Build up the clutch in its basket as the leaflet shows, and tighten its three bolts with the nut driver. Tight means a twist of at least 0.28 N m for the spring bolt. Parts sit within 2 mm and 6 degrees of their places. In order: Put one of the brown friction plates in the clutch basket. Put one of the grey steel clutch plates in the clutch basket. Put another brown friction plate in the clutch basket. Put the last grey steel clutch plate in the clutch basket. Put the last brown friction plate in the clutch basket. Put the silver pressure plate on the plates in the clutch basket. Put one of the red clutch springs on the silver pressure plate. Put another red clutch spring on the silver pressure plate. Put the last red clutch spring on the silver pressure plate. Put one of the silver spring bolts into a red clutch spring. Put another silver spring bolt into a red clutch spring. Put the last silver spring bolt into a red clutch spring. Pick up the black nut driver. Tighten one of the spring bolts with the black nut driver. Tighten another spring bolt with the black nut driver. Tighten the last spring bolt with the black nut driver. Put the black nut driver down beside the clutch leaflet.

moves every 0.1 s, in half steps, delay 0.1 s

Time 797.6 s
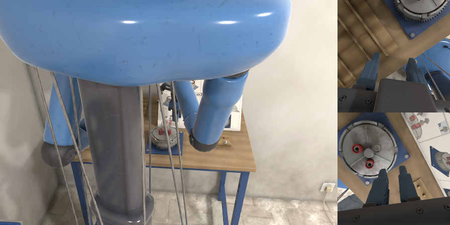C534 R514699532496598521537481591022e533657443 L462698508514594531562517423050e421648416

R568508492513420476500
R568510490507420474500
R568512488501420472500
R568514488495420472500
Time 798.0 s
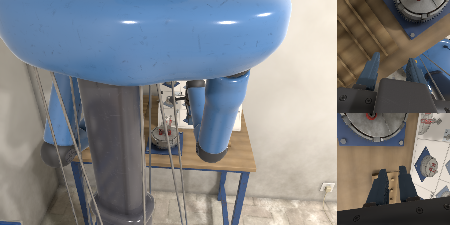C534 R529701530497595530474471592022e538659435 L462698508514594531562516423050e421648416

R568518486489422474500
R568522484483420477500
R569528482477418481500
R566536484474418487500
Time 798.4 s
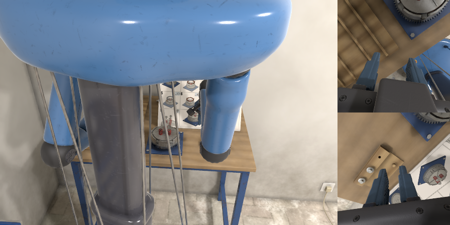C534 R544705527499598521421486560022e540659436 L462698508514594531562517423050e421648416

R562542484472424491500
R546542487480444493500
R526536491488468498500
R510520494494486498500
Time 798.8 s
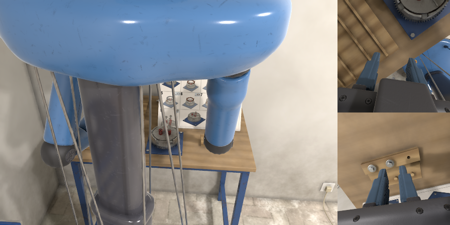C534 R557714524500600502401499512022e544657444 L462698508513594531562517423050e421648416

hold
R498500500
hold
R500502502
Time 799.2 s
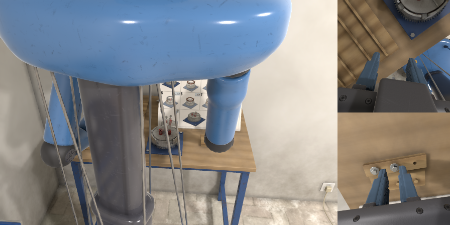C534 R559716523500600500400500506022e544656445 L462698508514594531562517423050e421648416

R500516506
R500532508
R500538506
R500534504
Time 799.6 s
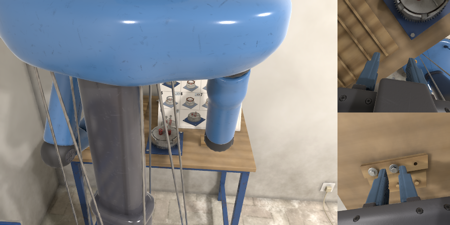C534 R559720524500600500400500506022e545656446 L462698508513594531562517423050e421648416

R500520500
R500506500
hold
R500500500500500500478
